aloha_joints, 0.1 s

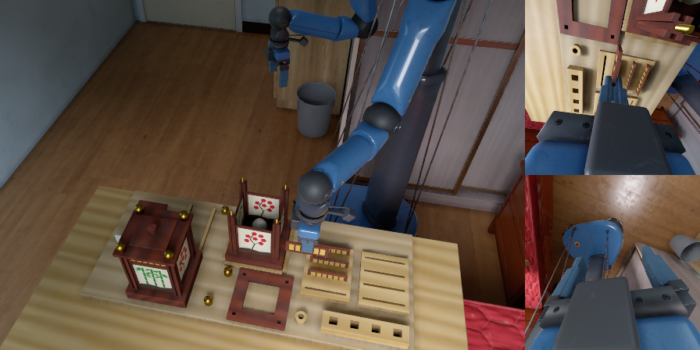R joints 2 -19 128 0 -109 -2, 310 -225 983, 0 0 -100, 0 -100 0, 94. L joints 33 21 78 0 -99 -64, 486 482 959, 0 0 -100, -51 -86 0, 4. Torso joints 827. Base. Camera 814 1092 1940, -22 -65 -72, -95 32 0
[0.580, 0.371, 1.366, -0.002, -1.734, -1.113, 0.04, 0.041, -0.330, 2.238, -0.001, -1.903, -0.043, 1.00, 0.827, 0.000, 0.000, 0.000]

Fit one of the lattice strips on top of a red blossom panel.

[0.523, 0.403, 1.446, 0.001, -1.851, -1.056, 0.00, 0.041, -0.330, 2.238, -0.001, -1.903, -0.044, 1.00, 0.827, 0.000, 0.000, -0.001]
